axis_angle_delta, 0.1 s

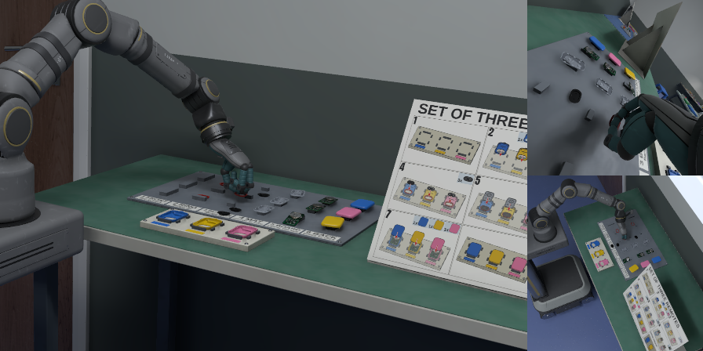R 512 -213 14, 0 0 -100, -27 -96 0, 0, tips 15 33 90, 17 43 91, 5 37 55. Base. Camera -993 -1041 503, 86 44 -25, 47 -88 6

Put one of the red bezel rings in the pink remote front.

position: -2.3 -1.3 1.6; rotation: 0.51 0.04 0.86 2.1; thumb: 0.0 0.3 -0.2; index: 0.0 -0.3 -0.1; middle: 0.0 0.0 0.0
base: 0.0 0.0 0.0
